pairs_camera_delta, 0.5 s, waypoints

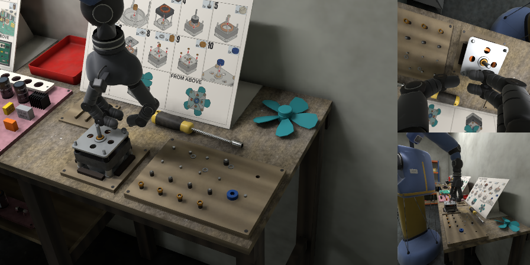R -154 -19 1164, 7 79 61, -96 -12 26, 14, tips 0 -19 158, 15 17 160, -15 18 160. Camera 766, -7 -78 -62

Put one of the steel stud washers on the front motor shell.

position x=+1 y=+8 z=+6 grip=-1 thumb thumb_x=+0 thumb_y=+0 thumb_z=+0 index index_x=+0 index_y=+0 index_z=+0 middle middle_x=+0 middle_y=+0 middle_z=+0
